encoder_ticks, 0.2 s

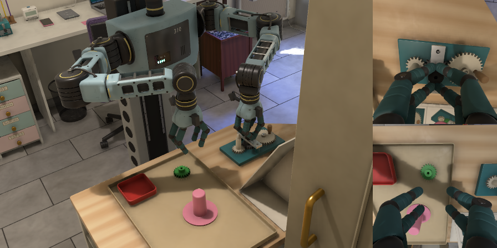R joints 99 52 -93 106 -84 92 151, 466 -212 132, 1 -1 -100, 13 99 0, 39, tips 19 -27 131, 19 27 131, -19 27 131, -19 -27 131. L joints 92 15 -96 80 -87 85 153, 496 14 65, -1 0 -100, 4 100 0, 0, tips 19 8 130, 19 -5 131, -19 -4 130, -19 4 129. Torso joints 661. Base. Camera 1233 -799 862, -66 50 -56, 64 77 -7
3176,2644,989,3252,1091,3100,3762,39,19,-27,131,19,27,131,-19,27,131,-19,-27,131,3093,2215,952,2960,1058,3011,3786,0,19,8,130,19,-5,131,-19,-4,130,-19,4,129,661,0,0,2048

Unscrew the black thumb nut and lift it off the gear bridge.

3176,2644,989,3251,1091,3100,3762,39,19,-27,132,19,27,131,-19,27,131,-19,-27,131,3092,2215,952,2960,1057,3011,3786,0,19,8,130,19,-5,129,-19,-8,129,-19,9,129,661,0,0,2048
